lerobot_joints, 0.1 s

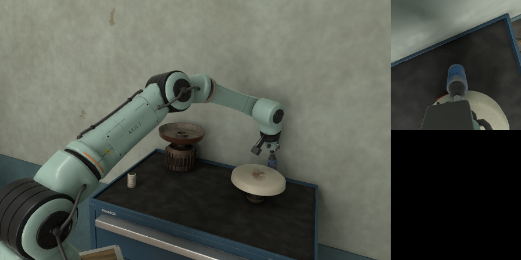R joints 57 59 -22 52 22 49 -23, 512 -815 111, 12 -36 -93, -81 -57 11, 0. Camera -298 -99 567, 85 -42 -34, -41 -91 8
{"j1.pos": 57.4, "j2.pos": 59.2, "j3.pos": -21.7, "j4.pos": 52.4, "j5.pos": 21.7, "j6.pos": 49.2, "j7.pos": -22.7, "grip.pos": 0}

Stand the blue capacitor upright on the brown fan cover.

{"j1.pos": 55.2, "j2.pos": 55.7, "j3.pos": -21.5, "j4.pos": 56.3, "j5.pos": 21.8, "j6.pos": 48.4, "j7.pos": -24.3, "grip.pos": 0}
